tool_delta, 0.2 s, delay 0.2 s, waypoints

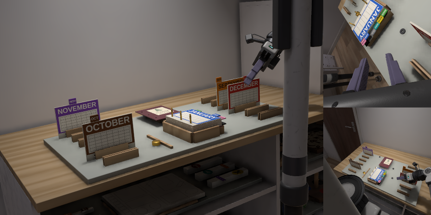R 265 268 1292, -65 62 -43, -5 53 85, 33. Base. Camera 418, -2 26 97, 100 8 0

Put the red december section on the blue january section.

R502514480495489484500 B500500500
